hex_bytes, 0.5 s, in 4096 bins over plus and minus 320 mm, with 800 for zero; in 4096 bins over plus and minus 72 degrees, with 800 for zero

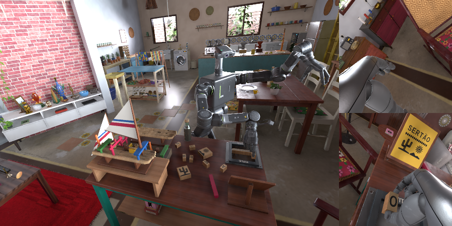R 449 706 758, 6 98 -17, -49 -12 -86, 23, tips 15 20 125, 15 72 125, 6 45 63, -10 42 56, -22 42 51. L 879 368 996, 0 100 0, -57 0 82, 96, tips 15 12 123, 21 -106 124, 4 -106 125, -13 -107 122, -28 -104 102. Base. Camera 1710, -4 45 89, 100 10 0

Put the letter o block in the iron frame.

7EB7F58368387FF7D6E9C800800800800800800800800800800800800800800800800800800800800800000800800800800800800800800800800800800800800800800800800
